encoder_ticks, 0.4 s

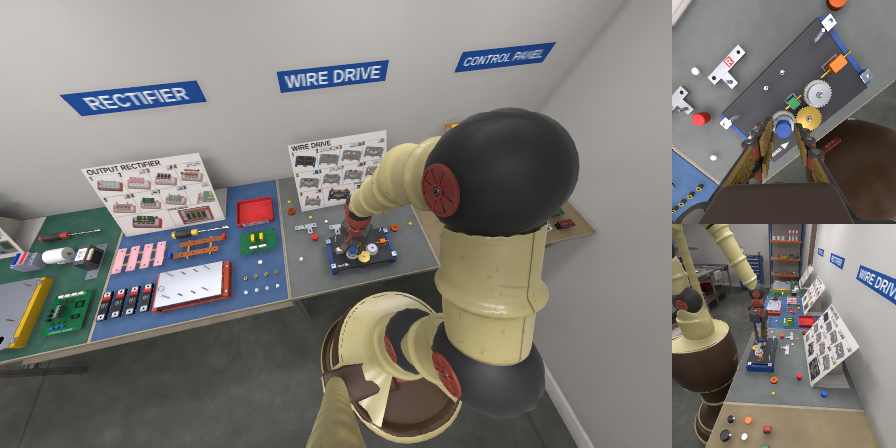R joints -5 -9 39 123 0 27 46, 369 32 953, 0 0 -100, -65 -76 0, 32. Torso joints 254. Base. Camera 40 177 1730, 50 -12 -86, -23 -97 0
1989,1944,2488,3450,2046,2356,2573,32,254,0,0,2048

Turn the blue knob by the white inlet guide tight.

1988,1945,2488,3449,2045,2356,2025,32,254,0,0,2048
